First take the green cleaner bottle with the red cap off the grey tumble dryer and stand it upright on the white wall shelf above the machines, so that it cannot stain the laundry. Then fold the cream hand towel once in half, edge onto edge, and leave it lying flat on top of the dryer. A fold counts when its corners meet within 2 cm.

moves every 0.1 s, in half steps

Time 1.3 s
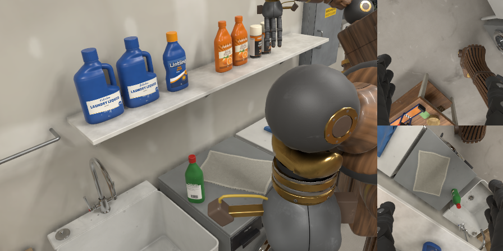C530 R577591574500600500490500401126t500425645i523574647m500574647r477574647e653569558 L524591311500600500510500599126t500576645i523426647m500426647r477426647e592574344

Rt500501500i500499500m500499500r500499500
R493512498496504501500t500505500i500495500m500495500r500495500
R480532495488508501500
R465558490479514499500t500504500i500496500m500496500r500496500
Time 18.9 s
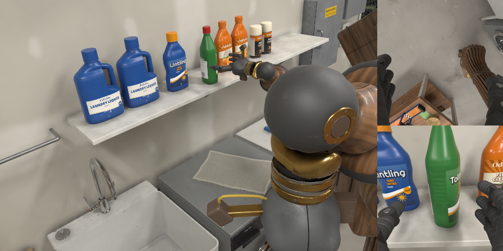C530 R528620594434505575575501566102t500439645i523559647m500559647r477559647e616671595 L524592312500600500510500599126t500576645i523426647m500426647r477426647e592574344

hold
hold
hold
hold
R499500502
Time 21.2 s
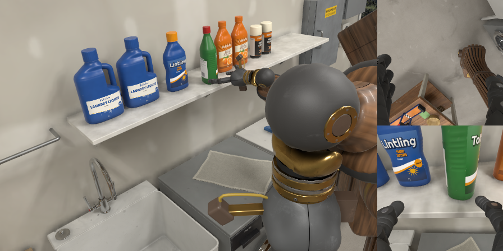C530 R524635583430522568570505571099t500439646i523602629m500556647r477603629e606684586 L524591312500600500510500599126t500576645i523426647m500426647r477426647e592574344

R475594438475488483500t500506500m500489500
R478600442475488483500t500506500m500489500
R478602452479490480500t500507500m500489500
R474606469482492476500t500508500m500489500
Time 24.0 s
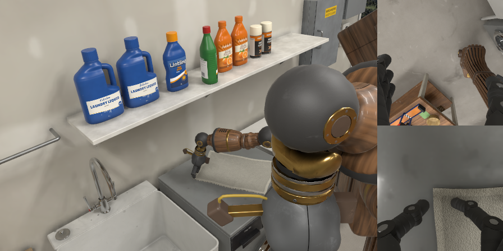C530 R485772594478597510540500592030t500475644i523602629m500523646r477602629e573695551 L524591312500600500510500599126t500576645i523426647m500426647r477426647e592574344

hold
R502496500
R504484501
R509470504
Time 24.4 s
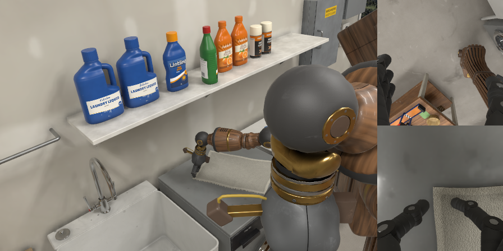C530 R485770594478597510540500592030t500475644i523602629m500523646r477602629e574696552 L524592312500600500510500599126t500576645i523426647m500426647r477426647e592574344

R531464509500496500500
R556464511500486500500
R576474515500466500500
R585484519500446498500
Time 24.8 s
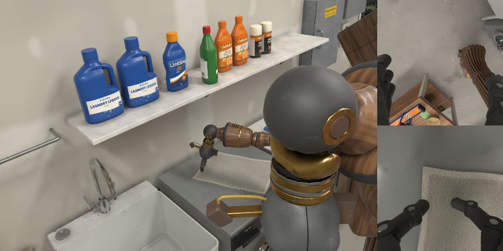C530 R498763597477597507523499597030t500475644i523602629m500523646r477602629e588705558 L524592312500600500510500599126t500576645i523426647m500426647r477426647e592574344

R587494520500436498500
R583498519500432498500
R580500518500432498500
R578500516500434498500
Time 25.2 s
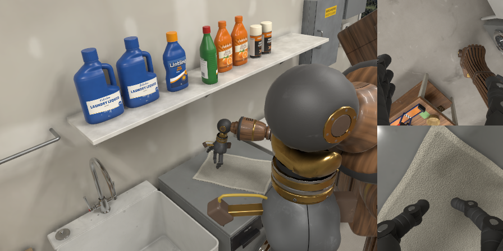C530 R516763601478597496473498596030t500475644i523602629m500523646r477602629e607706570 L524591312500600500510500599126t500576645i523426647m500426647r477426647e592574344

R579502514500434498500
R579500514500434500500
R580500516500434500500
R581500513502434500500
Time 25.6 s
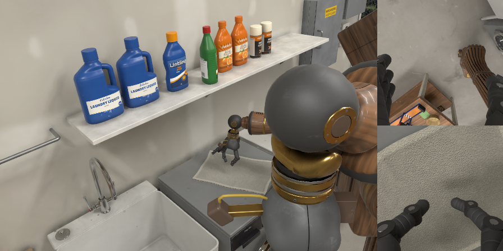C530 R534763604483598486430497572030t500476644i523602629m500523646r477602629e621701579 L524591312500600500510500599126t500576645i523426647m500426647r477426647e592574344

R581498511501434498500
R579498512500434498500
R579498512500434500500
R579496512500434500500
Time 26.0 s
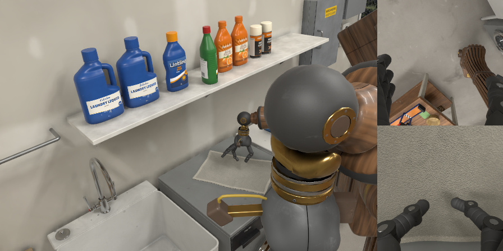C530 R551763606491598481404497529030t500476644i523602629m500523646r477602629e634692587 L524592312500600500510500599126t500576645i523426647m500426647r477426647e592574344

R577496512500434498500
R577496512497434497500
R575496513497434497500
R573496513497434497500
